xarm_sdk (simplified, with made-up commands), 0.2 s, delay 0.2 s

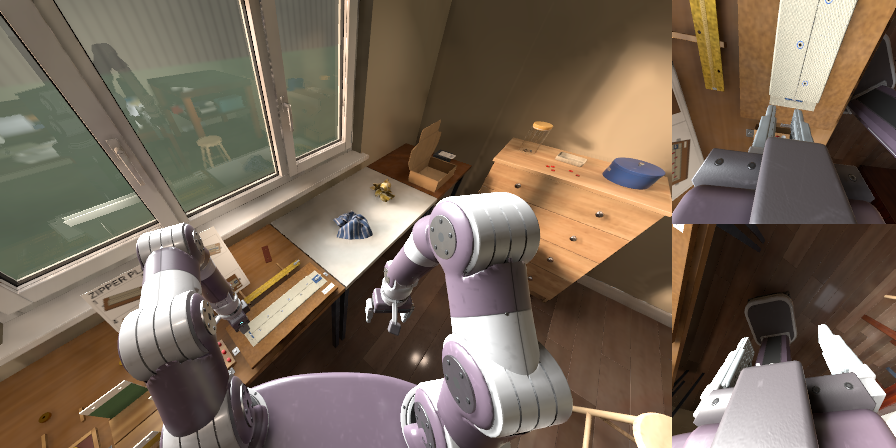R 314 -154 238, 0 0 -100, 0 -100 0, 94. L 353 327 83, 0 0 -100, -71 -71 0, 24. Base. Camera 25 0 902, 72 -1 -69, -1 -100 0
right.set_servo_cartesian([314.0, -154.2, 238.5, -180.0, 0.1, 0.0])
right.set_gripper_position(850)
left.set_servo_cartesian([353.3, 327.5, 83.0, 179.9, -0.2, -44.9])
left.set_gripper_position(217)
base.move(0.0, 0.0, 0.0)

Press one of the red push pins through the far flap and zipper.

right.set_servo_cartesian([313.9, -153.9, 238.6, -180.0, 0.1, 0.0])
left.set_servo_cartesian([293.0, 383.0, 80.6, 179.8, 0.2, -44.9])
base.move(-0.1, 0.1, 0.0)
